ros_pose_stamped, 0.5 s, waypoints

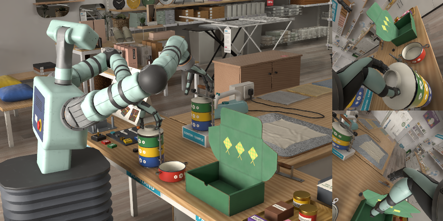R 519 -221 364, 0 0 -100, 100 0 0, 81, tips 13 -10 103, 18 89 104, 3 90 105. L 401 0 173, 3 2 -100, -77 63 -1, 47, tips 13 -8 104, 18 -68 105, 3 -69 105. Base. Camera -285 -1750 812, 38 88 -29, 91 -41 -4
right_pose: {position: {x: 0.5191, y: -0.2213, z: 0.3641}, orientation: {x: -0.707, y: -0.707, z: 0.000, w: 0.000}}
right_gripper: {position: 0.0806}
right_thumb: {thumb_x: 0.0126, thumb_y: -0.0103, thumb_z: 0.1033}
right_index: {index_x: 0.0178, index_y: 0.0890, index_z: 0.1043}
right_middle: {middle_x: 0.0034, middle_y: 0.0896, middle_z: 0.1053}
left_pose: {position: {x: 0.4007, y: -0.0002, z: 0.1726}, orientation: {x: -0.428, y: 0.904, z: 0.003, w: 0.017}}
left_gripper: {position: 0.0474}
left_thumb: {thumb_x: 0.0129, thumb_y: -0.0083, thumb_z: 0.1045}
left_index: {index_x: 0.0182, index_y: -0.0680, index_z: 0.1052}
left_middle: {middle_x: 0.0034, middle_y: -0.0687, middle_z: 0.1053}
base: {forward: 0.0000, left: 0.0000, turn_left: 0.000}

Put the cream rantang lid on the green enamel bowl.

right_pose: {position: {x: 0.5193, y: -0.2213, z: 0.3640}, orientation: {x: -0.707, y: -0.707, z: 0.001, w: 0.000}}
left_pose: {position: {x: 0.4011, y: 0.0003, z: 0.1652}, orientation: {x: -0.428, y: 0.904, z: 0.003, w: 0.017}}
left_gripper: {position: 0.0544}
left_thumb: {thumb_x: 0.0129, thumb_y: -0.0052, thumb_z: 0.1046}
left_index: {index_x: 0.0185, index_y: -0.0723, index_z: 0.1053}
left_middle: {middle_x: 0.0034, middle_y: -0.0728, middle_z: 0.1054}
base: {forward: -0.0001, left: 0.0002, turn_left: 0.001}
